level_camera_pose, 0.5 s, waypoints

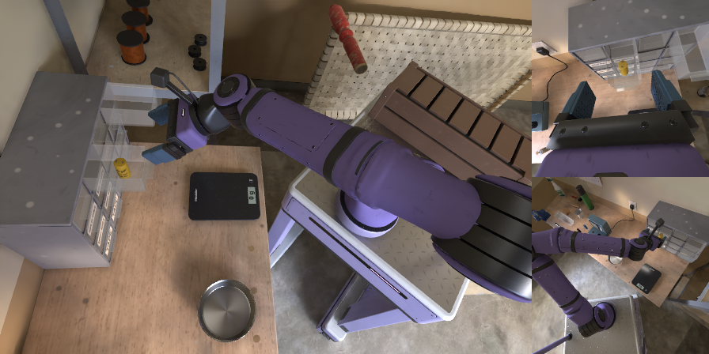R -128 510 382, -81 58 -6, -8 0 100, 88. Camera 896, 15 84 52, 98 -18 0
R468628346419558494492500600088

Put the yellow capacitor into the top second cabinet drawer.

R469627346419558494492500600088
